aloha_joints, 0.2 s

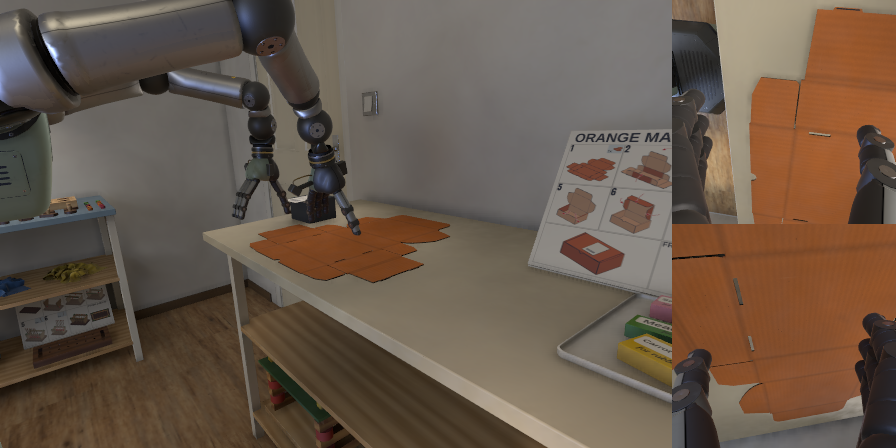R joints 105 20 -117 81 -56 8 63, 669 -83 92, 25 14 -96, -5 99 14, 126, tips 0 -75 145, 23 74 147, 0 74 147, -23 74 147. L joints 106 20 -119 76 -75 25 -36, 596 167 93, -11 0 -99, 99 1 -11, 126, tips 0 76 145, 23 -74 147, 0 -74 147, -23 -74 147. Torso joints 703. Base. Camera 127 -892 326, 54 81 -24, 82 -57 -7
[1.851, 0.357, -2.076, 1.327, -1.300, 0.438, -0.627, 1.00, 0.000, 0.076, 0.145, 0.023, -0.074, 0.147, 0.000, -0.074, 0.147, -0.023, -0.074, 0.147, 1.834, 0.341, -2.049, 1.417, -0.971, 0.138, 1.095, 1.00, 0.000, -0.075, 0.145, 0.023, 0.074, 0.147, 0.000, 0.074, 0.147, -0.023, 0.074, 0.147, 0.703, 0.000, 0.000, 0.000]

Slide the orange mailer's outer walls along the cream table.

[1.823, 0.343, -2.083, 1.307, -1.281, 0.426, -0.626, 1.00, 0.000, 0.076, 0.145, 0.023, -0.074, 0.147, 0.000, -0.074, 0.147, -0.023, -0.074, 0.147, 1.816, 0.340, -2.076, 1.406, -0.937, 0.133, 1.089, 1.00, 0.000, -0.075, 0.145, 0.023, 0.074, 0.147, 0.000, 0.074, 0.147, -0.023, 0.074, 0.147, 0.702, 0.000, 0.000, 0.000]
